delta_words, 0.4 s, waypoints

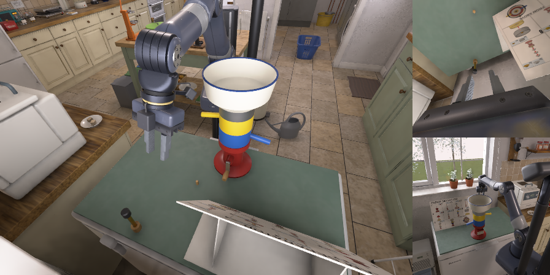R -135 341 314, -19 96 -23, 85 4 -52, 36. Base. Camera 645, -3 69 72, 100 5 0

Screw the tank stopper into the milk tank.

R left 101 down 115 near 59 tipnear 6 cw 11 tipleft 2 open 3
